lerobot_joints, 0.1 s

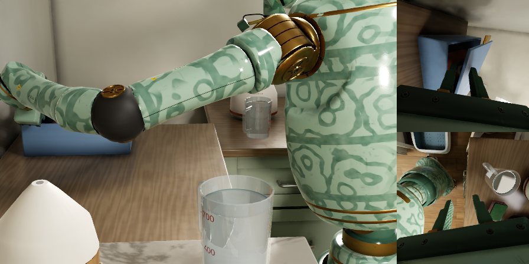R joints 103 32 -77 127 142 -124 73, 372 -99 149, 0 0 -100, 91 -42 0, 40. L joints 49 70 -32 78 137 -59 41, 614 445 116, 67 -56 -48, 29 -39 87, 26. Torso joints 252. Base. Camera -543 1049 460, 69 -66 -31, -69 -72 0
{"right_j1.pos": 102.9, "right_j2.pos": 32.3, "right_j3.pos": -77.5, "right_j4.pos": 126.7, "right_j5.pos": 142.2, "right_j6.pos": -123.8, "right_j7.pos": 73.1, "right_grip.pos": 36, "left_j1.pos": 49.0, "left_j2.pos": 69.6, "left_j3.pos": -32.3, "left_j4.pos": 77.5, "left_j5.pos": 137.0, "left_j6.pos": -59.0, "left_j7.pos": 41.2, "left_grip.pos": 24, "t1.pos": 252.3, "forward.pos": 0.0, "left.pos": 0.0, "turn_left.pos": 0.0}

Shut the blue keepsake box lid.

{"right_j1.pos": 102.9, "right_j2.pos": 32.3, "right_j3.pos": -77.5, "right_j4.pos": 126.7, "right_j5.pos": 142.3, "right_j6.pos": -123.8, "right_j7.pos": 73.1, "right_grip.pos": 36, "left_j1.pos": 54.6, "left_j2.pos": 70.6, "left_j3.pos": -36.9, "left_j4.pos": 79.3, "left_j5.pos": 130.0, "left_j6.pos": -62.2, "left_j7.pos": 50.6, "left_grip.pos": 27, "t1.pos": 252.3, "forward.pos": 0.0, "left.pos": 0.0, "turn_left.pos": 0.0}
